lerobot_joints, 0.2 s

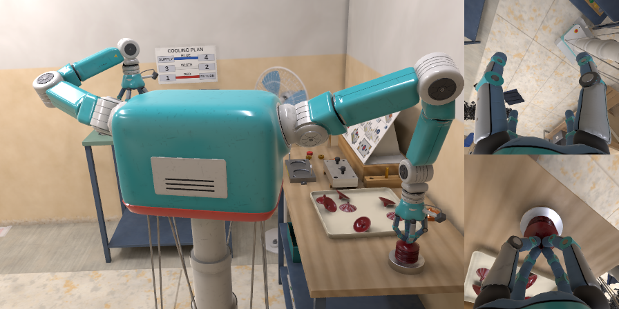R joints 30 120 -100 125 76 -20 -71, 103 -571 92, 0 -1 -100, 0 100 -1, 8, tips 0 -11 122, 11 0 121, 0 10 121, -10 0 121. L joints 66 82 -36 116 -73 109 -37, 368 356 398, 0 0 -100, 0 -100 0, 126, tips 0 73 123, 73 0 123, 0 -73 123, -73 0 123. Torso joints 585. Base. Camera -1036 -323 796, 91 21 -37, 21 -98 -5
{"right_j1.pos": 30.1, "right_j2.pos": 120.0, "right_j3.pos": -100.4, "right_j4.pos": 124.6, "right_j5.pos": 75.7, "right_j6.pos": -20.4, "right_j7.pos": -71.4, "right_grip.pos": 6, "right_thumb_x.pos": 0.0, "right_thumb_y.pos": -11.5, "right_thumb_z.pos": 122.3, "right_index_x.pos": 10.6, "right_index_y.pos": 0.0, "right_index_z.pos": 121.5, "right_middle_x.pos": 0.0, "right_middle_y.pos": 9.7, "right_middle_z.pos": 120.8, "right_ring_x.pos": -10.2, "right_ring_y.pos": 0.0, "right_ring_z.pos": 121.2, "left_j1.pos": 66.0, "left_j2.pos": 82.3, "left_j3.pos": -36.4, "left_j4.pos": 116.0, "left_j5.pos": -73.0, "left_j6.pos": 109.3, "left_j7.pos": -37.0, "left_grip.pos": 100, "left_thumb_x.pos": 0.0, "left_thumb_y.pos": 72.7, "left_thumb_z.pos": 123.1, "left_index_x.pos": 72.8, "left_index_y.pos": 0.0, "left_index_z.pos": 123.1, "left_middle_x.pos": 0.0, "left_middle_y.pos": -72.8, "left_middle_z.pos": 123.1, "left_ring_x.pos": -72.8, "left_ring_y.pos": 0.0, "left_ring_z.pos": 123.1, "t1.pos": 584.7, "forward.pos": 0.0, "left.pos": 0.0, "turn_left.pos": 0.0}

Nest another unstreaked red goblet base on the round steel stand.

{"right_j1.pos": 30.1, "right_j2.pos": 120.0, "right_j3.pos": -100.4, "right_j4.pos": 124.7, "right_j5.pos": 75.6, "right_j6.pos": -20.4, "right_j7.pos": -71.4, "right_grip.pos": 10, "right_thumb_x.pos": 0.0, "right_thumb_y.pos": -13.3, "right_thumb_z.pos": 122.1, "right_index_x.pos": 12.5, "right_index_y.pos": 0.0, "right_index_z.pos": 121.3, "right_middle_x.pos": 0.0, "right_middle_y.pos": 11.7, "right_middle_z.pos": 120.7, "right_ring_x.pos": -12.2, "right_ring_y.pos": 0.0, "right_ring_z.pos": 121.1, "left_j1.pos": 66.0, "left_j2.pos": 82.3, "left_j3.pos": -36.4, "left_j4.pos": 116.0, "left_j5.pos": -73.0, "left_j6.pos": 109.3, "left_j7.pos": -37.0, "left_grip.pos": 100, "left_thumb_x.pos": 0.0, "left_thumb_y.pos": 72.7, "left_thumb_z.pos": 123.1, "left_index_x.pos": 72.8, "left_index_y.pos": 0.0, "left_index_z.pos": 123.1, "left_middle_x.pos": 0.0, "left_middle_y.pos": -72.8, "left_middle_z.pos": 123.1, "left_ring_x.pos": -72.8, "left_ring_y.pos": 0.0, "left_ring_z.pos": 123.1, "t1.pos": 584.7, "forward.pos": 0.0, "left.pos": 0.0, "turn_left.pos": 0.0}
